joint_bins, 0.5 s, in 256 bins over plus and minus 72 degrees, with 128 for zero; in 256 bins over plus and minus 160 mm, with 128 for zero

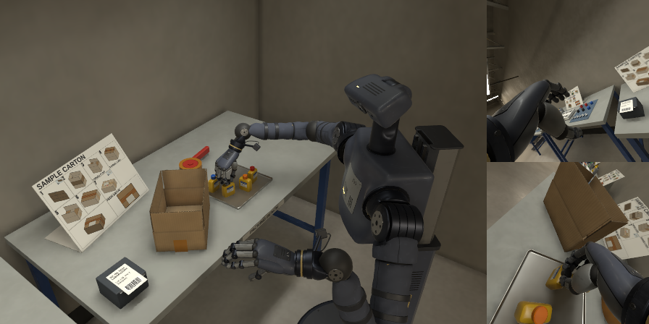R joints 13 66 -10 91 89 -65 -39, 501 -436 83, 0 0 -100, 77 64 0, 14, tips 15 32 124, 21 60 125, 3 62 126, -13 55 121, -27 57 109. L joints 10 36 30 143 52 -70 9, 468 310 362, 73 -16 -67, -65 14 -75, 72, tips 15 -3 125, 21 -90 126, 4 -90 126, -12 -91 122, -27 -91 108. Torso joints 651. Base. Camera 474 991 1088, -2 -84 -54, -100 4 -2

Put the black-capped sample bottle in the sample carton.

151 133 125 141 119 114 165 0 128 130 128 128 126 128 129 127 127 128 128 128 128 128 128 128 128 128 128 128 128 128 193 128 128 128 128 128 128 128 128 128 128 128 128 128 128 128 128 128 128 128
